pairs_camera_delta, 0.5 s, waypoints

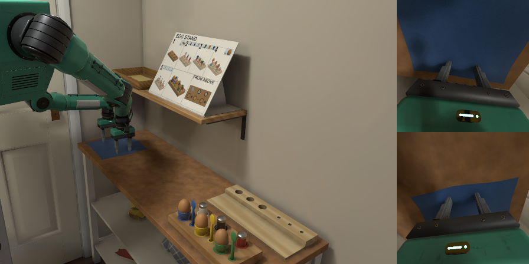R -384 93 1772, -4 93 36, -82 18 -55, 56. L -492 36 1911, -4 93 36, -81 18 -56, 57. Base. Camera 741, 3 -93 -35

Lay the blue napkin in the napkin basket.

R: position x=-1 y=+3 z=+1 rotation rx=+0.0 ry=-0.1 rz=+0.1 grip=+1 | L: position x=+0 y=+2 z=+0 rotation rx=-0.2 ry=-0.1 rz=+0.3 grip=-1
